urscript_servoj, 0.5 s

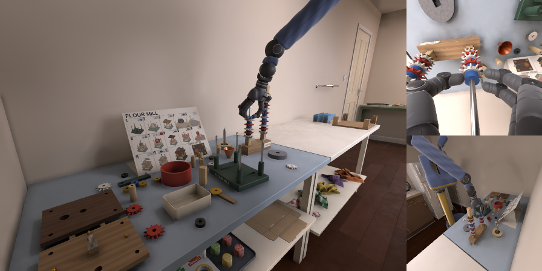R joints 52 129 -100 112 -29 -4 58, 151 -941 207, 20 -26 -95, 94 31 12, 36, tips 0 -31 159, 15 28 160, -15 28 160. Torso joints 798. Base. Camera 608 9 376, -19 -95 -25, -98 20 -1
servoj([0.9010, 2.2473, -1.7371, 1.9589, -0.5070, -0.0758, 1.0079])
rq_move(195)
set_thumb([0.000, -0.031, 0.159])
set_index([0.015, 0.028, 0.160])
set_middle([-0.015, 0.028, 0.160])
set_torso([0.798])
set_base([0.000, 0.000, 0.0000])

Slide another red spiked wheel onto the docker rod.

servoj([0.9018, 2.2466, -1.7391, 1.9583, -0.5055, -0.0765, 1.0074])
set_thumb([0.000, -0.030, 0.159])
set_index([0.015, 0.029, 0.160])
set_base([0.000, 0.000, -0.0002])
